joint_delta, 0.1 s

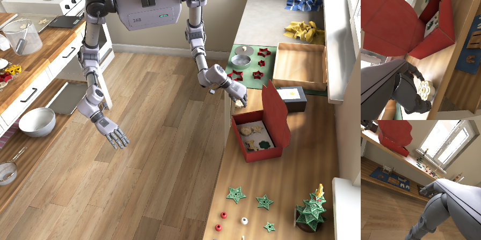R joints -21 23 111 57 -48 -48, 373 -262 44, 19 18 -97, 72 64 26, 96, tips 15 -12 123, 26 105 124, 5 106 125, -16 106 122, -40 102 103. L joints -29 -1 105 -47 -63 50, 251 382 28, -20 31 -93, -76 -65 -5, 32, tips 14 -12 125, 23 -75 126, 5 -44 72, -11 -40 64, -27 -38 58. Torso joints 520. Base. Camera 1420 -11 1138, -71 4 -70, 16 98 -10

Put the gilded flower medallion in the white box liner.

R501500500500500500500t500500500 L511498554521463441497t500498500i500502500m500500500r500500500l500500501 B500500500
